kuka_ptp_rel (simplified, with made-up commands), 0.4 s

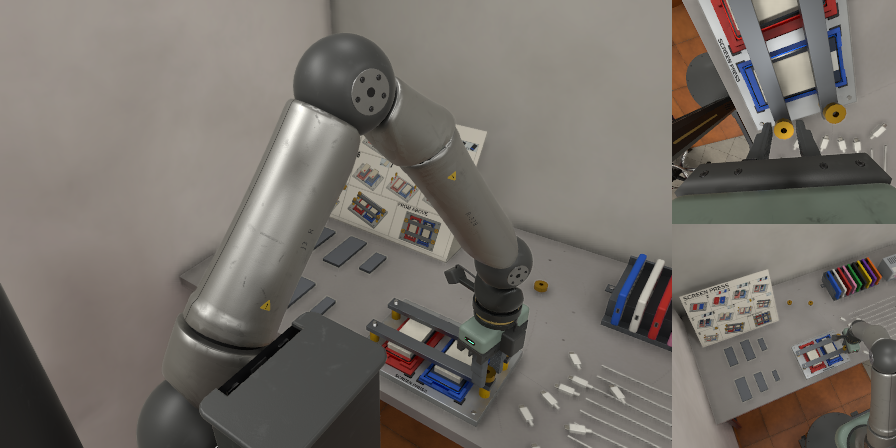R joints 96 33 -16 117 16 32 -111, -111 -424 69, 0 0 -100, -23 -97 0, 33. Torso joints 527. Camera -318 177 757, 54 -64 -55, -79 -62 -5

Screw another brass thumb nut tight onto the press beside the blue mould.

PTP_REL {A1 5.69, A2 -0.63, A3 6.81, A4 -0.01, A5 -6.91, A6 -0.60, A7 -20.55}
GRIP(20.3)
